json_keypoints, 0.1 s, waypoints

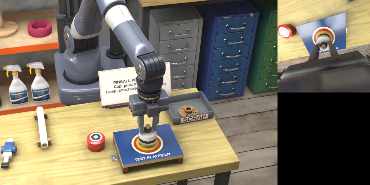R 570 144 106, -1 0 -100, -9 100 0, 33. Camera 1597 -119 1036, -78 18 -60, 21 98 2
{"arm": {"points": [571.3, 143.8, 226.3, 572.8, 117.3, 106.3, 568.0, 170.4, 106.3]}}

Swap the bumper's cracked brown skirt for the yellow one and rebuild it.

{"arm": {"points": [571.1, 144.4, 225.7, 572.0, 123.9, 105.6, 568.5, 165.0, 105.7]}}
